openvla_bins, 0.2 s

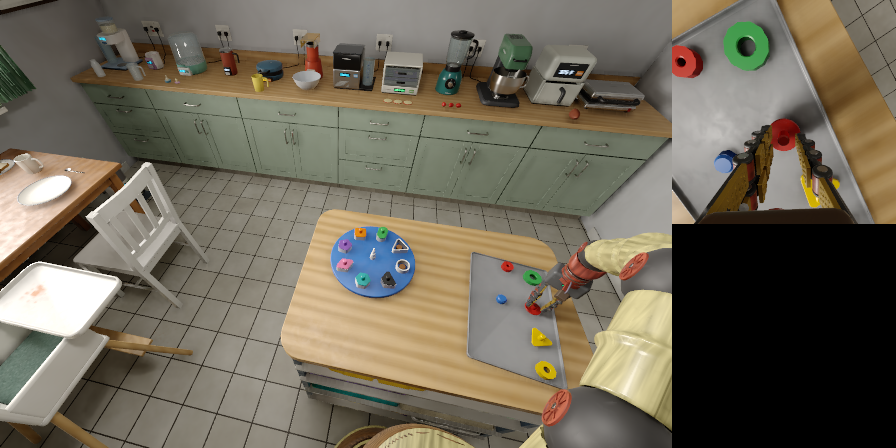R 676 264 916, 0 66 75, 73 52 -45, 30. Base. Camera 916, 0 -66 -75

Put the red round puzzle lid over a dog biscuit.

128 133 134 128 129 128 17 128 128 128
